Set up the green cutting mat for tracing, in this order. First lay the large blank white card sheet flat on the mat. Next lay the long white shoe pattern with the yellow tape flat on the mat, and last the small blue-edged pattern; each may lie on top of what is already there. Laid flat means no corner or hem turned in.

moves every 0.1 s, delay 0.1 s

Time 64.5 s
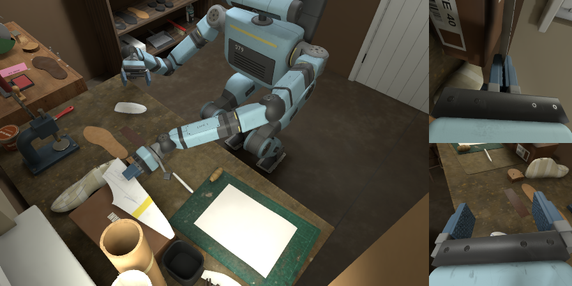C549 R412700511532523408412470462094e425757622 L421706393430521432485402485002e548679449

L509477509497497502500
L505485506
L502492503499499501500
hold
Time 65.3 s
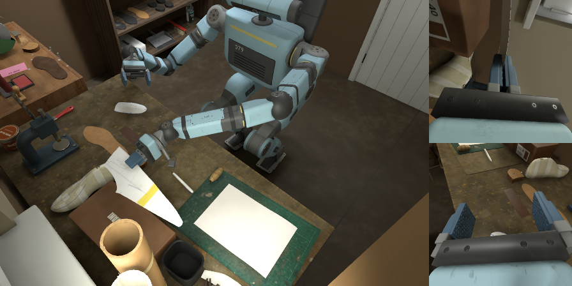C549 R412700511532523408412470462094e425757623 L425697397432517429488402487002e554673446

hold
hold
L499500501
hold
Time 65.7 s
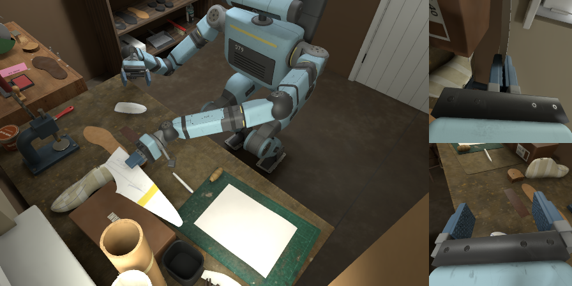C549 R412700511532523408412470462094e425757622 L425697397432517429488402487002e554673446

hold
hold
hold
hold
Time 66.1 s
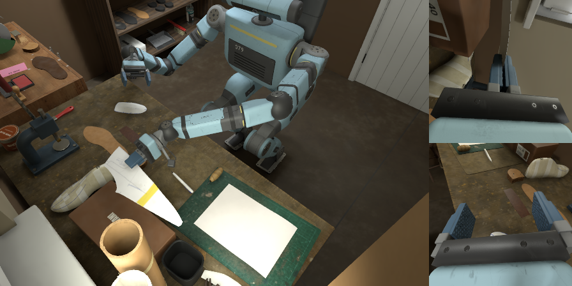C549 R412700511532523408412470462094e425757623 L425697397432517429488402487002e553673446

hold
hold
hold
R498502500502502500497 L508500505500498500500
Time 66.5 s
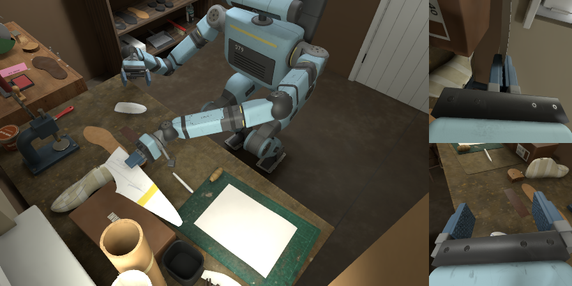C549 R412700511532523408412470462094e425757623 L425697397432517429488402487002e553673446

R496504500504504500500 L518499512500497500500
R495506501507507499491 L530498518501495499500e524487489
R493508501510510499487 L539499522502493499500e528483489
R491510502511511499500 L546500519501492499500
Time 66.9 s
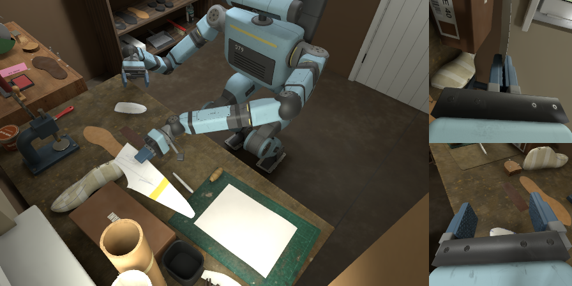C549 R410703511524530408409474467078e423756624 L434697403437519425488402486002e560670443

R491511502511512498493 L551502511501492499500
R490511501512512498500 L552505496502493499500
R490511501512512498493 L551506484502494499500e541497488
R491510502511512497500 L548508475501495499500e540499490
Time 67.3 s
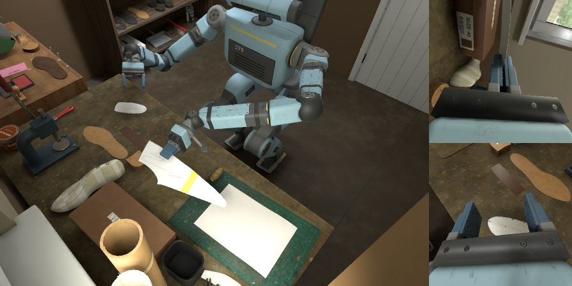C549 R406707512509545411404481480064e420753626 L456698406445521419488402482002e577667437

R491510503511512497493 L546508470500496500500e540504491
R491510502511513497500 L545509468501496500500e539505493
R491510502511513496493 L544509468501496499500e538504495
R491510503510512496500 L544509468501496499500e537506496
